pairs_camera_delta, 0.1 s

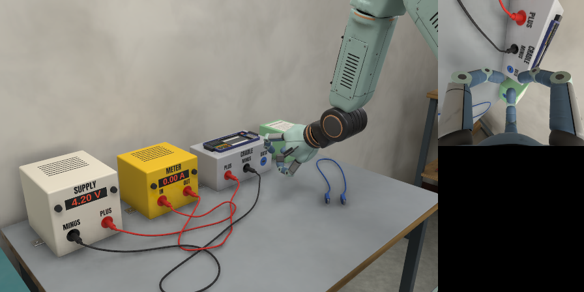R 152 25 1081, -45 31 84, -10 -95 30, 27, tips 0 -21 132, 18 11 133, -19 11 132. Base. Camera 514, 0 -93 -36

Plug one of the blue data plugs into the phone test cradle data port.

position x=+15 y=+0 z=-5 rotation rx=+0.5 ry=-1.5 rz=-18.3 grip=+1 thumb thumb_x=+0 thumb_y=+0 thumb_z=+0 index index_x=+0 index_y=+0 index_z=+0 middle middle_x=+0 middle_y=+0 middle_z=+0
